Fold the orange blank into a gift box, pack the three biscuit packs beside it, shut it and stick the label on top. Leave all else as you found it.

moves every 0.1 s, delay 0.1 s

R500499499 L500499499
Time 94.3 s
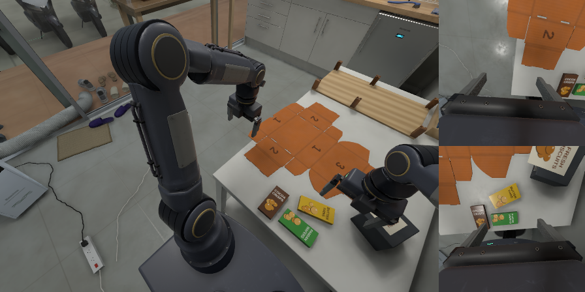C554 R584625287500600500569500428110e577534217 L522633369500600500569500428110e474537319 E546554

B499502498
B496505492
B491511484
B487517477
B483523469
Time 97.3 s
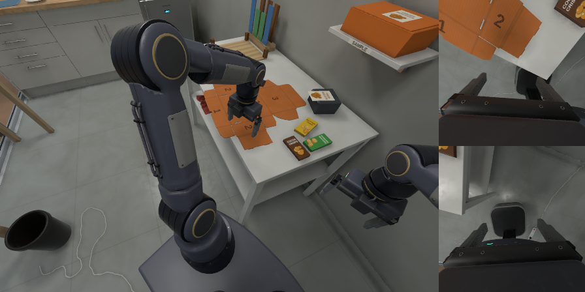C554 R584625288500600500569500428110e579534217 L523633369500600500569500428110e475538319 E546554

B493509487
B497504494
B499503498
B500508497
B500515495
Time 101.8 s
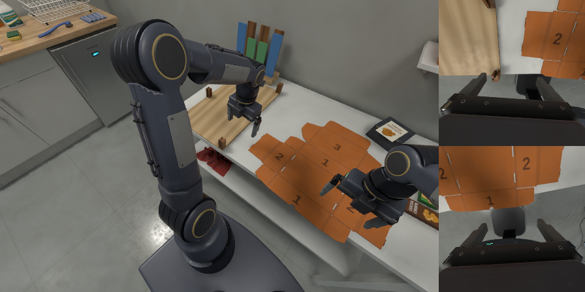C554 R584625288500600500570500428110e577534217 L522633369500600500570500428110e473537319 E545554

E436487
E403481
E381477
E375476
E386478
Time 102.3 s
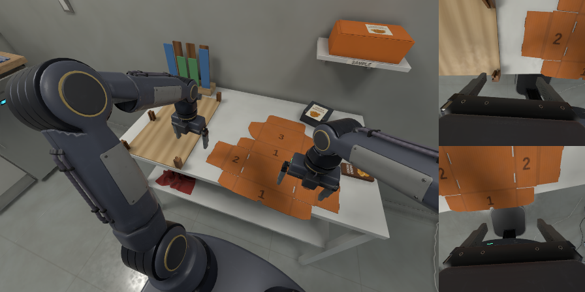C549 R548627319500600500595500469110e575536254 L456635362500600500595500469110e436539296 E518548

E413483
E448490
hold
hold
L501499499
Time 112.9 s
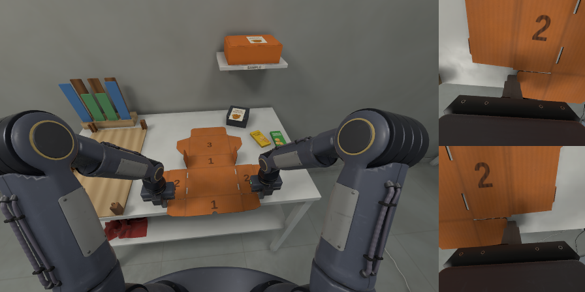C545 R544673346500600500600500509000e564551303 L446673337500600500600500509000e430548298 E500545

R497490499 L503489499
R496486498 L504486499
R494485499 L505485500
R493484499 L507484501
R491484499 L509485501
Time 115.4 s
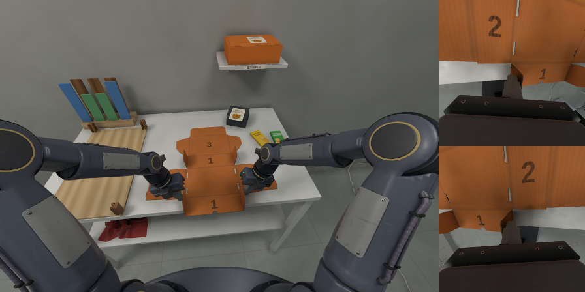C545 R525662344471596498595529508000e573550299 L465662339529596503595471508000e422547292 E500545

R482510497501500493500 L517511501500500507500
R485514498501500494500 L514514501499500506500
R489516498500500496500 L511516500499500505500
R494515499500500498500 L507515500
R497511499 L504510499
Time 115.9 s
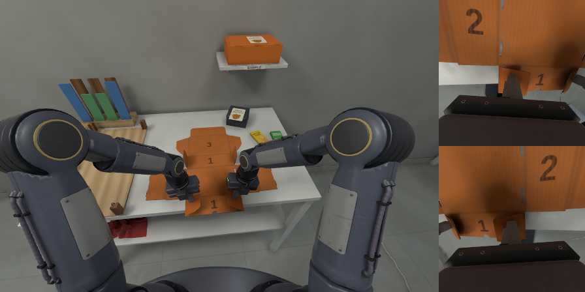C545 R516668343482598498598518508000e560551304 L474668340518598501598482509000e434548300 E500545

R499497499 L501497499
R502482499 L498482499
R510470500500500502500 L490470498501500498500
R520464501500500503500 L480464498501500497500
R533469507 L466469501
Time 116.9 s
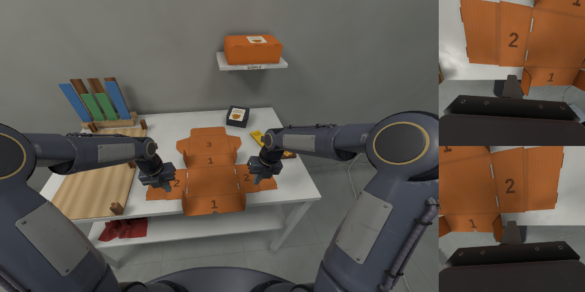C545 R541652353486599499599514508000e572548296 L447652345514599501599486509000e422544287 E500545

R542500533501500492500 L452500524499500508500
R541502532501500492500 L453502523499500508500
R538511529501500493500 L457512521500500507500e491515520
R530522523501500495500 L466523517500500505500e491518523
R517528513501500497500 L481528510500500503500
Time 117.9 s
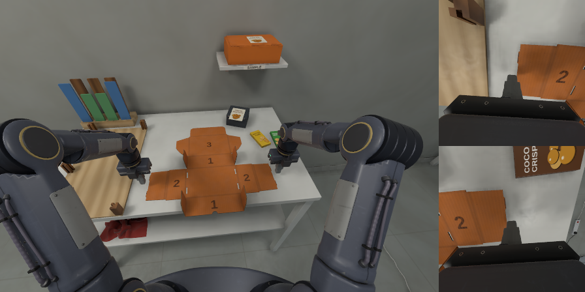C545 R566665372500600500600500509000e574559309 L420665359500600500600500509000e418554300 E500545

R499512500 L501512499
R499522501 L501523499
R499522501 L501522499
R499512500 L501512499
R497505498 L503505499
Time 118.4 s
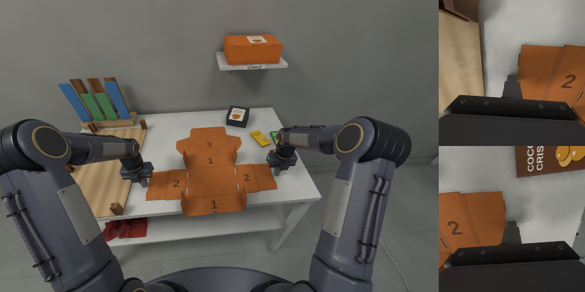C545 R565672373500600500600500509000e573563312 L420672359500600500600500509000e418558304 E500545

R496500498 L504500499
R496497499 L505497500
R497492499 L504492500
R497486499 L503486500
R495482498 L505482499
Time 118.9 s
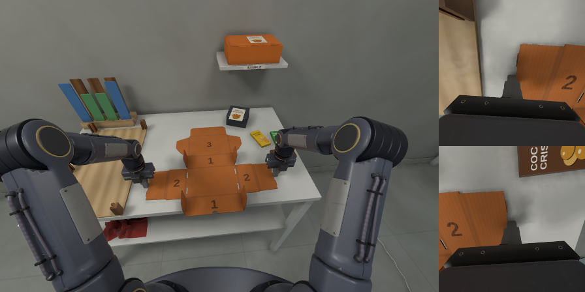C545 R565671372501600500600499508000e572562311 L421671359500600500600500509000e419556303 E500545

R493480499 L508480500
R490480498 L510479500
R487481498500499501500 L513480501
R484482498e499494495 L516481501
R483484498 L518484502
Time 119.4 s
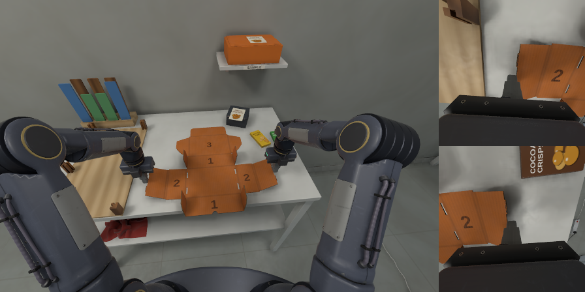C545 R562662372501600500600499509000e571558309 L424662360499600500600501509000e420553300 E500545

R484487498 L516487501
R495495499 L505495500
R507505500500500502500 L493505499
R519520501500500505500 L482520498501500495500
R522531502499500508500 L478531497501500491500
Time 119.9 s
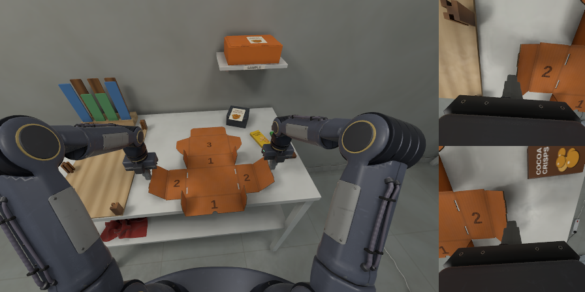C545 R560659372499600500600501509000e573558308 L426659360500600500600500509000e420553299 E500545

R513532501499500511500 L487532498501500489500
R501524499499500513500 L499524499502500487500
R492505497499500515500 L509505500502500485500
R488488497499500516500 L513488500502500484500
R483479498499500515500 L517478501502500486500
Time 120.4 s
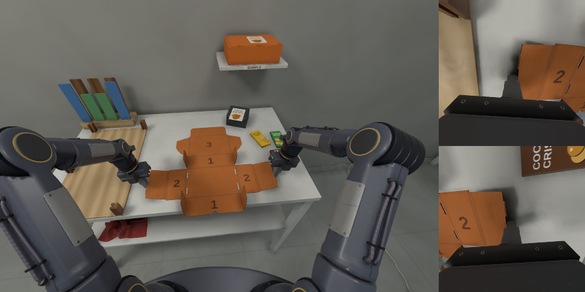C545 R563671372479598498597521509000e583566311 L423671359521598502597479509000e410560301 E500545

R479479497499500512500 L522478501501500488500
R473482496 L527482502
R472485496500500501500 L528485502500500499500
R472490496500500497500 L529489501500500504500
R473494497500500494500 L528494501499500506500
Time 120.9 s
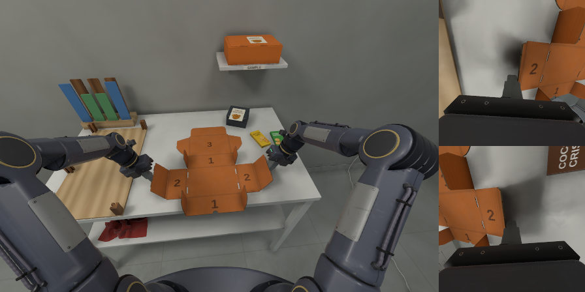C545 R551660371464593497593536508000e583563308 L435660361535593503593464508000e410557297 E500545

R474499496501500493500 L526499502499500507500
R473503496501499493500 L526503502499500507500
R476507497500500493500 L524507501500500507500
R478511497500500493500 L523511501500500507500
R482515497501500494500 L519515500499500506500
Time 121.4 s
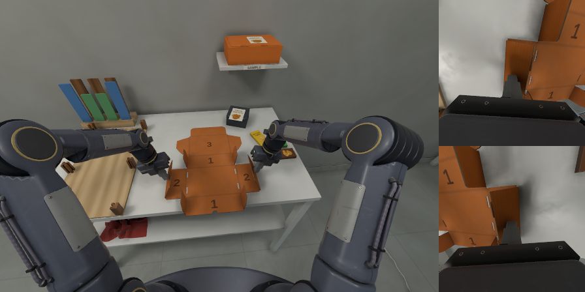C545 R538662370477597498597524508000e572560311 L447662362523597502597476509000e420555302 E500545

R486516497501500495500 L515516500499500505500
R492506498 L508506500500500503500
R498493498 L501492499
R511476500500500501500 L489476498500500498500
R523468501500500504500 L477468496500500495500
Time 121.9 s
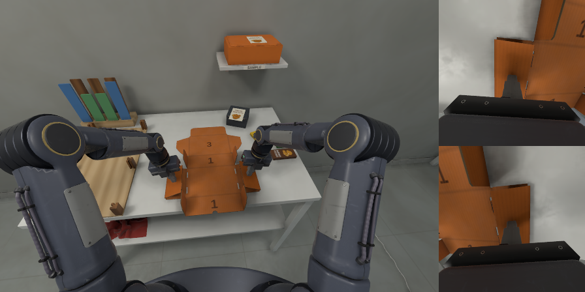C545 R534664369482598498598518509000e569559310 L452664362518598501598482509000e423554303 E500545

R537477503499500509500 L464478495501500491500
R542498503499500511500 L460498495502500489500
R533518504499500510500 L468518497501500490500
R517531501499500507500 L482530498501500494500
R501534499 L499534500500500497500
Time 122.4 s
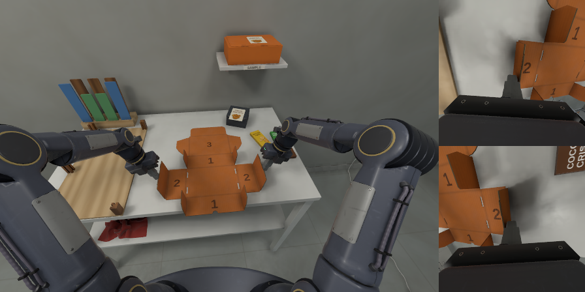C545 R551661372467594497594533508000e583564309 L435661361533594503594467509000e410558299 E500545

R489530498 L511529500
R483518497 L517517500
R484505497 L517505500
R489494497 L512495500
R492488498 L508488500
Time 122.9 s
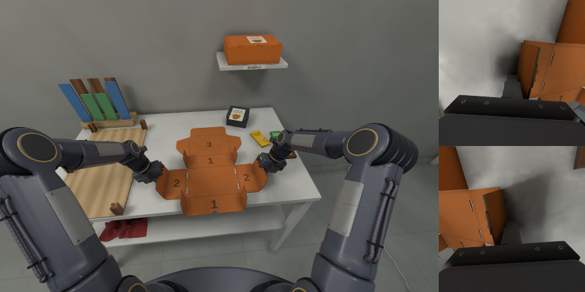C545 R546672371467594497594534508000e581567312 L440672361534594503594466509000e411561304 E500545

R490483498 L510482500
R488480498 L512480500
R484477498 L516478500
R481478497 L519478500
R477480497 L523479501
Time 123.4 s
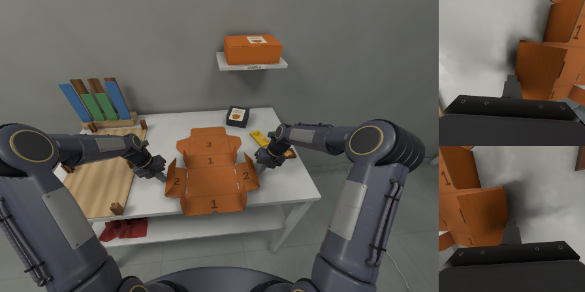C545 R542662371467594497594533508000e578562309 L444662362533594503594467509000e415556300 E500545

R474482496 L525482501
R473487496 L526487501
R476492497500499501500 L524492501
R496500499 L504500499
R518505502500500500500 L482505495500500501500
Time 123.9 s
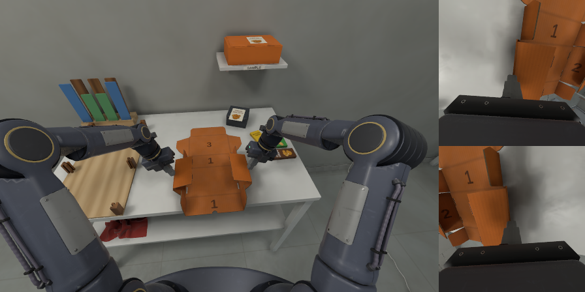C545 R532654370467594497594534508000e574559308 L454654363534594503594466509000e419553299 E500545

R534494511500500496500 L466496483500500505500
R538475521501500491500 L464482468499500509500
R522460528502499488500 L481474456499500511500
R502458533502497488514 L503475450499500511500
R487467530503487490500 L523481452499500510500
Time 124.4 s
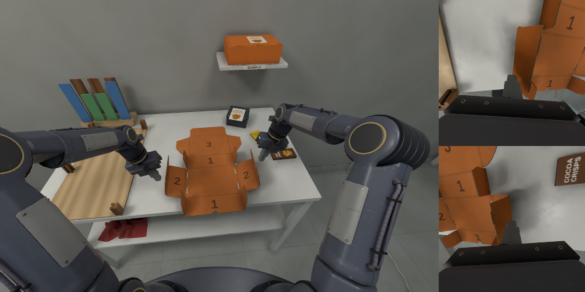C545 R545643380479598498597521510000e571559310 L442647349522598502597478509000e419543282 E500545

R480478524503477493528 L538487457500500509500
R480490514503471495500 L548496467501500508500
R482497508503468497540 L554502474502500507500
R483501506503467498528 L557505478502500507500e516500514
R484501505503467498528 L557505481502500506500
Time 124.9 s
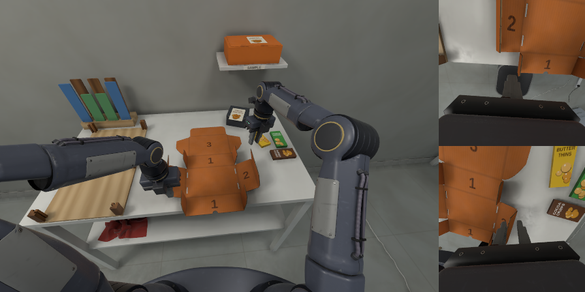C545 R536635389490599496587511549029e562564317 L461644331508600504599492509000e425539274 E500545

R482501505503467498500 L559506485502499505500
R483500505503468498516 L558506489502499503500
R484501505503467498500 L560507495
R484501505503468498516 L560508500501500500500
R482501506503468498500 L561508502502500500500
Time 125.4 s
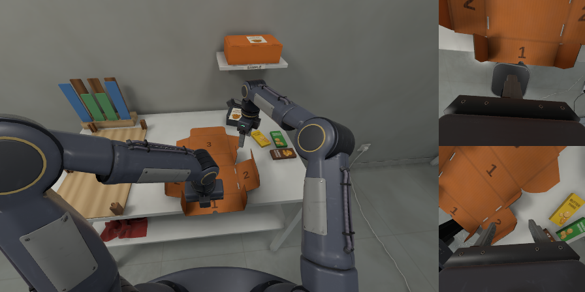C545 R528636393496600497543505590072e556569321 L492647324499600508600500509000e441540287 E500545

R483505506502468498508 L561510502
R486522504502473498500 L557516503
R490538503502481499500 L550523504501500499500
R495539501501490500500 L530527504
R499529499 L511527503
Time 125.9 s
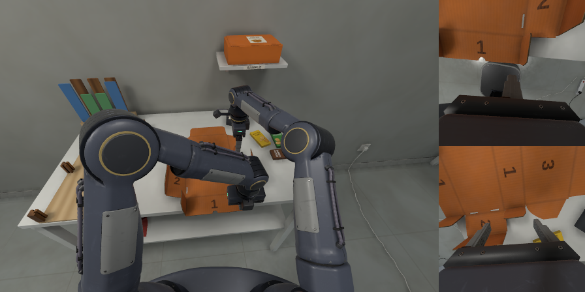C545 R519647396500600500492500600094e551576326 L525656326499600510600500509000e470549299 E500545

R500515499 L500516502
L498504500
R499499499
hold
hold
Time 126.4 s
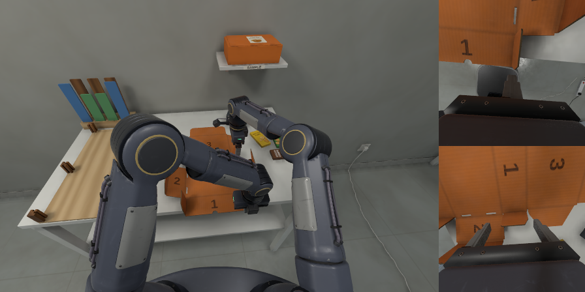C545 R519653396500600500491500600094e552578326 L525662326499599510600500509000e472551300 E500545

hold
R500515499 L500501503
R499529499 L500503505
R500529498 L499504505
R500517497e503508504 L499503504
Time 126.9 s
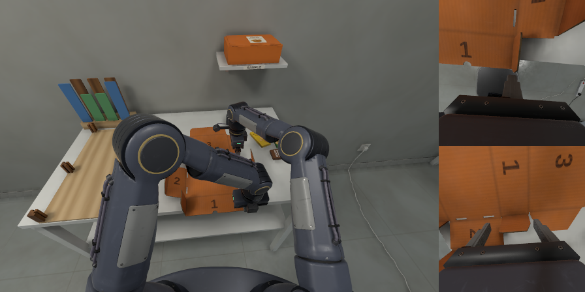C545 R519661396500600500491500600094e551580327 L525663328499600510600500509000e472552301 E500545

R500508495e504503502 L499502503501500500500
R500502494e504499499 L499501504
R500494493 L499496505502500500500
R500489491 L499490507504500501500
R500485487 L498485511507499501500
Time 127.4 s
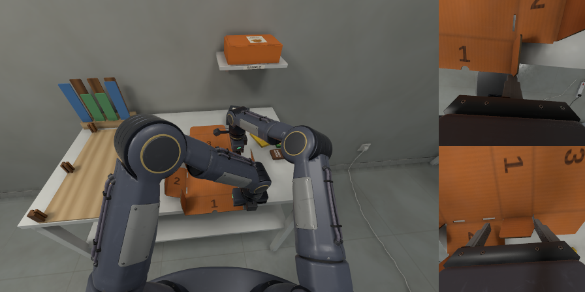C545 R520662394500600501491499600095e554579327 L525662331499599513600500509000e472552301 E500545

R501485484 L498484516509499501500
R501486481 L497484520512500501500
R501488478 L496486524513500501500
R501490476 L496489525513500501500
R502493475497499499494 L496493526513500502500
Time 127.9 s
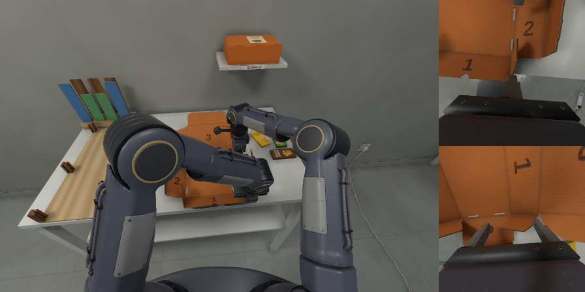C545 R520654387499600502491497600096e558569321 L525655340498595531600500509000e473548295 E500545

R502496476 L495495526513499502500e509500496
R502499477497500500491 L495496525512499501500e509501497
R502502477 L496497524510500501500
R502505478497500499495 L497499521509500501500
R502507480497500499500 L497501517506500501500
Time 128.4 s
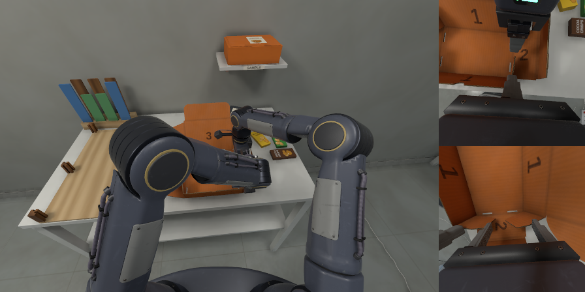C545 R521652377500600503491497600083e561562316 L523652353496587548600500509000e478548293 E500545

R501508482497500500485 L497502512504500501500
R501509486
R499507491497500499492 L498501501500500500500
R497507493498500499500 L498497494497500499500
R493506494498500500504 L494492487493500499517
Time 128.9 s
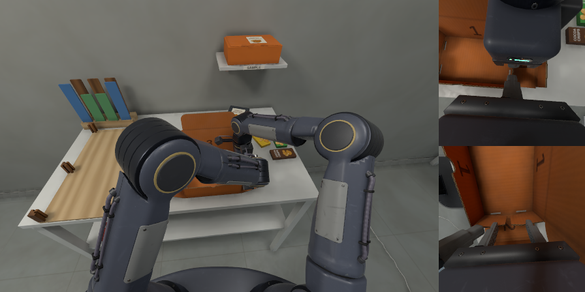C545 R521654372500600502491498600061e562561314 L523652355496587549600500509000e477548293 E500545

R490507493 L482482477486501496500
R487507492498500500510 L468474472481501493540
R487507492 L456476479483502490540
R491509493 L450482491486503488540
R495508495 L445483504489503486540
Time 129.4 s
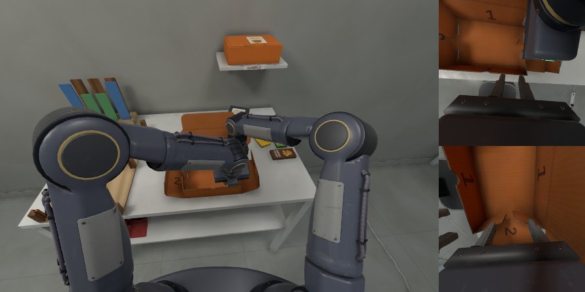C545 R516654370500600500491500600070e560561314 L506642345509597525599489507043e448542292 E500545

L445483513491503485540
L447483521492502485530
L451484527493502485531
L452484529493502485500
L450484528494501485509
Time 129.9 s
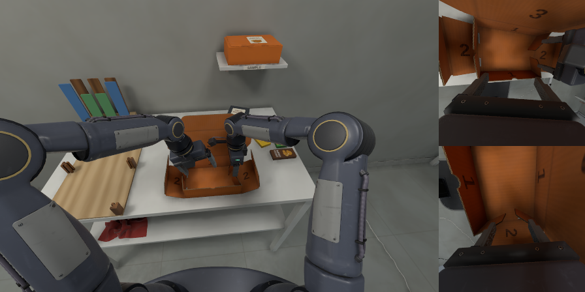C545 R516654370500600500491500600070e559561314 L481634356534593511593465507103e426544289 E500545

L448488520496501484500
L444493510498501483500
L445501501501501483500
L449512496502500483500
L466532496501500487500
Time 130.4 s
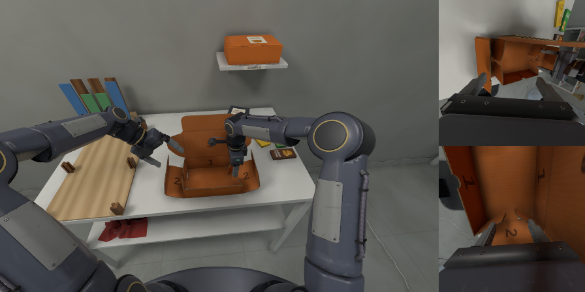C545 R516654370500600500491500600070e560561314 L450632363564577506577436507110e406553288 E500545

L484549498501500492500e475530515
L498548499501500496500
L501537498500500498500
L502519499500500499500
hold
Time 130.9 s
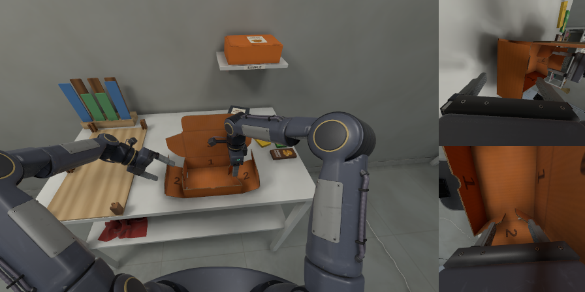C545 R516654370500600500491500600070e560561314 L446652362571570506570429507110e398565295 E500545

hold
hold
hold
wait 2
L502499500
hold
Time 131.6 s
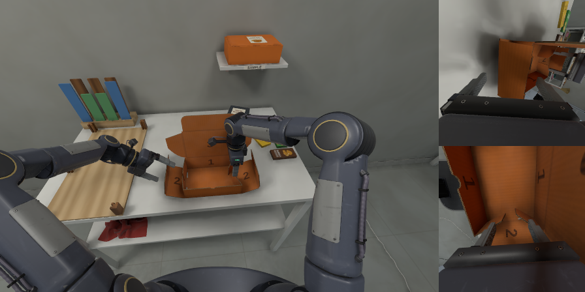C545 R516654370500600500491500600070e560561314 L446652362571571507570429507110e398565295 E500545

L501500499
hold
L503501499
L513509501
L523517502500501500500
L524514502
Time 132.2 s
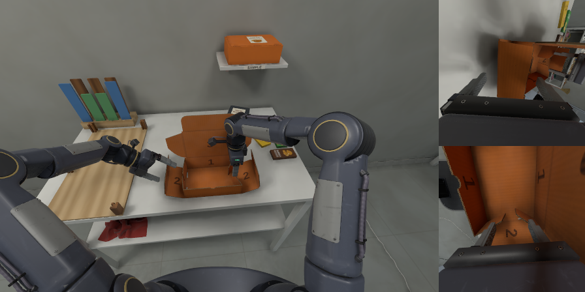C545 R516654370500600500491500600070e560561314 L449653363571571507570429507110e398566296 E500545

L519506501
L514497500
L512490500
L512483501
R501506496500499500500 L514480500
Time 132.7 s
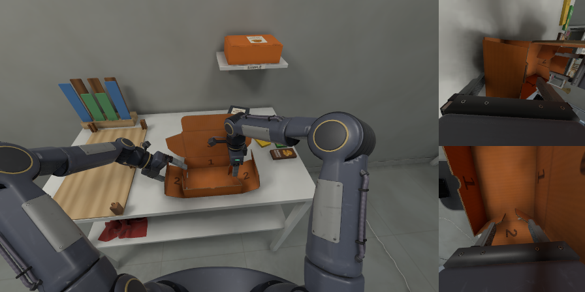C545 R516654370500600500491500600071e560561314 L458655364571571506570429506110e401566299 E500545

L516480500500500499500
L516482501501500498500
L516486501501500497500
L517488501501501496494
L518493501500501495500
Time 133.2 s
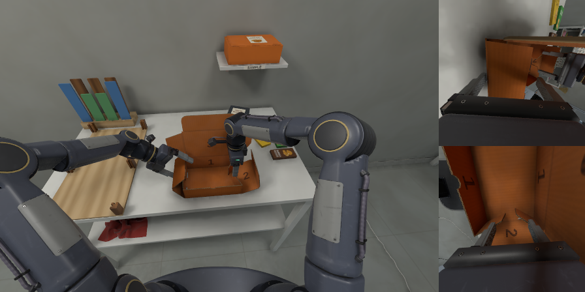C545 R516654370500600500491500600070e560561314 L465647364572569506569428506110e403563298 E500545

R500507497 L515498501500500495468
L506504500
L497509498501500500467
L496514498500500505500
L502516499499500511497
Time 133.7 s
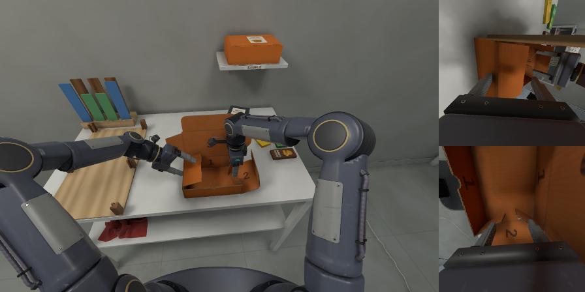C545 R516654370500600500491500600070e560561314 L469648365575565507565424505075e403565300 E500545

L504517503501497515500
L504516507505495517495
L502515508507494518500
L501514508508494519486
L499513506509494520500
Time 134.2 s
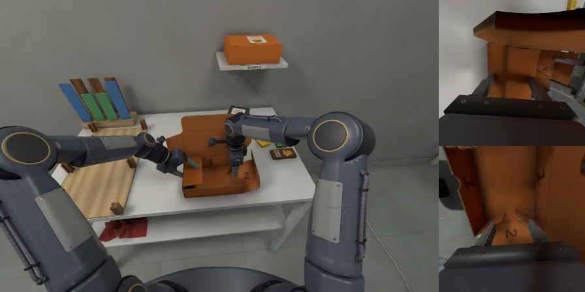C545 R516654370500600500491500600070e559561314 L470657367553584516584446507076e416557303 E500545

L498513504509494520477
L499513503509495520500
L500513503509497519490
L498513503509498518492
L499513502508498517490
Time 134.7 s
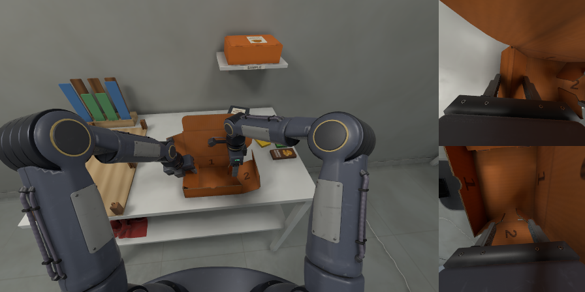C545 R516654370500600500491500600070e559561314 L468663370521592532597475508044e436550303 E500545

L497512501507498516490
L495508501506501515490
L492503500504508513479
L491500499501515511473
L491500498500517509500
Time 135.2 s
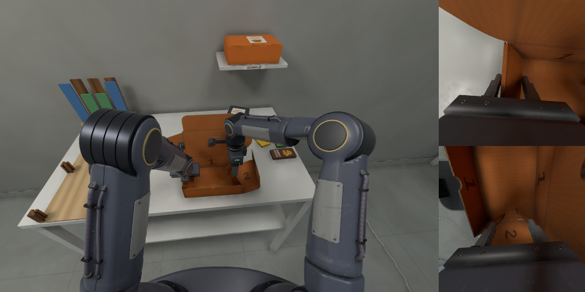C545 R515654370500600500491500600070e559561314 L466667371497590544600504500045e463549301 E500545

L494500498499515508460
L497499499499510505460
L497499499500504502472
L498499499
L500499499
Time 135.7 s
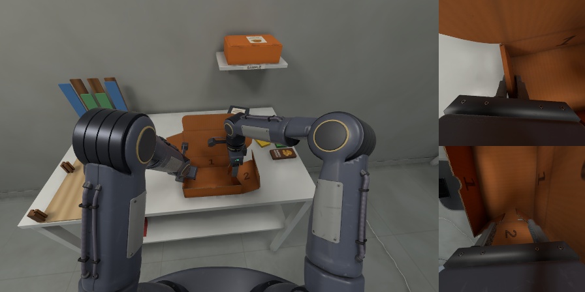C545 R515654370500600500491499600070e559561314 L464667370497590544598512482015e461549302 E500545

hold
hold
hold
hold
L500499499500501501507
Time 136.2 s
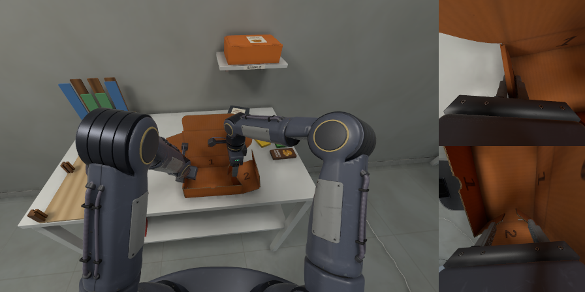C545 R515654370500600501491499600070e559561314 L464667370496590544598512483014e462549302 E500545

L500502499
L500504499
L500506499
L500509499
L500511499
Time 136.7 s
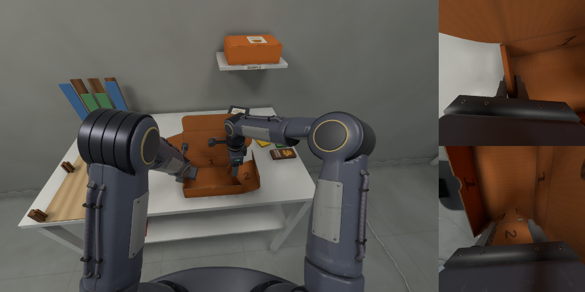C545 R515654370500600501491499600070e559561315 L464668371496590544598512483015e463550303 E500545

L500514499499501501507
L500515499
L500516499499501500515
hold
L499511500502501501500
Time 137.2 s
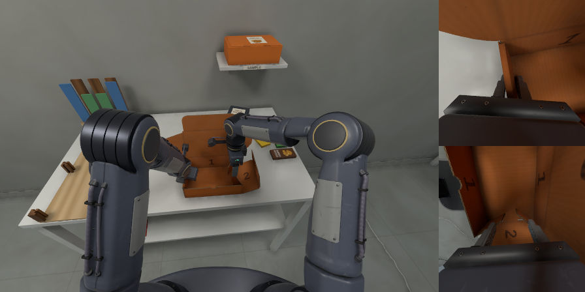C545 R515654370500600501491499600070e559561315 L464670371497591542598511482030e461551305 E500545

hold
hold
hold
L499509501
L499506501
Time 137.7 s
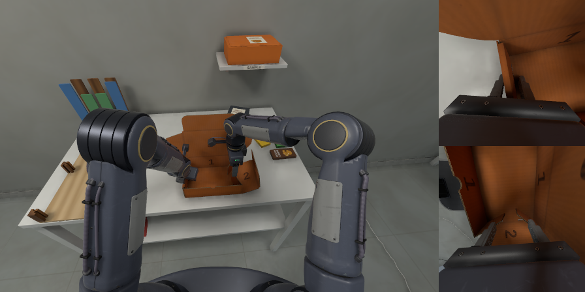C545 R515654370500600501491499600070e559561315 L464670370497591542598512481030e461551304 E500545

L499502501
hold
hold
L499503500
hold
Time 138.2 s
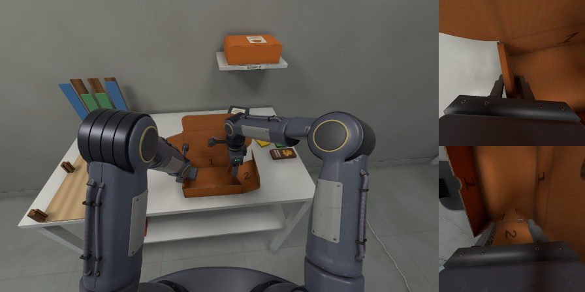C545 R515654370500600501491499600069e559561314 L464669370497590543597512481030e462550303 E500545

R502505497499500499503
R503499495
R504490492499502500510
R505473487498509502500
R505460484496517504515
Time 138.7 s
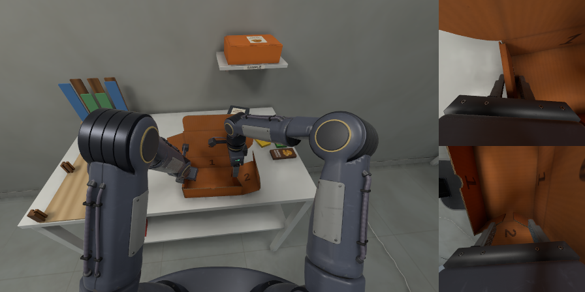C545 R516651367500600499494501600076e561557311 L464669370497590543597512481030e462550303 E500545

R504466487493528506500
R503479493490536508507
R503488498489539509500
R503489500489540509507
R502488501489541509500
